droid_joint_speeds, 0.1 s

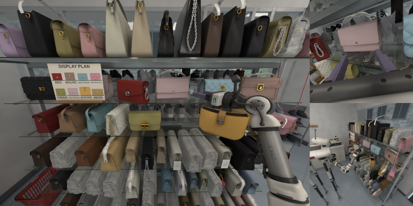R joints 70 77 -31 93 -80 61 -15, 777 -231 1389, 86 51 1, 51 -86 0, 68. Torso joints 661. Base. Head 0 17. Camera 263 0 1498, 96 0 -29, 0 -100 0

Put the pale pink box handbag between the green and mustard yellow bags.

[-0.34, 0.16, -0.14, -0.44, -0.13, -0.21, -0.19, 0.08, 0.000, 0.000, 0.000, 0.00, 0.00, 0.00]
